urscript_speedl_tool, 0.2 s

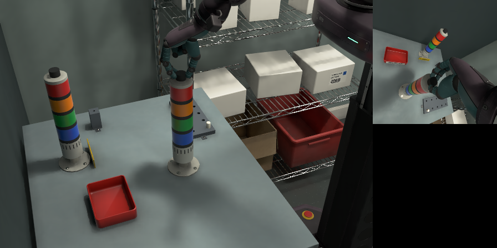R -21 533 905, 0 100 1, -98 0 18, 17, tips 15 30 124, 24 63 125, 5 62 125, -10 43 55, -22 42 50. Base. Camera 833, -1 60 80, 100 2 0

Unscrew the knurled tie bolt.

speedl(in_tool([0.002, -0.001, 0.000, 0.01, 0.03, 0.03]), a=5)
rq_move(246)
set_thumb([-0.005, -0.090, 0.035])
set_index([0.007, 0.035, 0.011])
set_middle([0.001, 0.045, 0.020])
set_ring([0.000, 0.000, 0.000])
set_little([0.000, 0.000, 0.000])
set_base([0.000, 0.000, 0.00])
